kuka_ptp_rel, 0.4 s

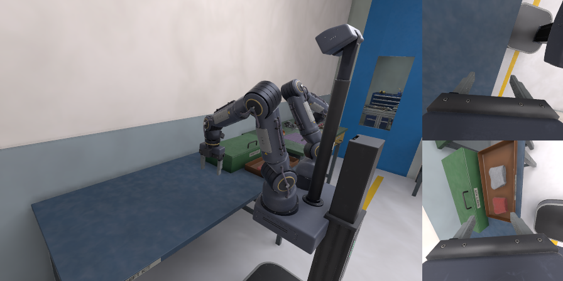R joints -38 41 -136 125 66 82 -27, 267 -438 1111, 58 0 -82, -82 0 -58, 80. L joints 58 8 58 117 -31 62 -65, 349 283 1053, 0 0 -100, -98 -17 0, 80. Torso joints 570. Base. Camera -290 960 1523, 65 -68 -33, -71 -71 6

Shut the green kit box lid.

R: PTP_REL {A1 -0.01, A2 -0.04, A3 -0.09, A4 0.02, A5 -0.04, A6 0.04, A7 -0.07}
L: PTP_REL {A1 0.09, A2 -0.19, A3 0.04, A4 0.10, A5 0.17, A6 -0.07, A7 -0.12}
SET_base({forward 0.5, left 0.0, turn_left 0.00})
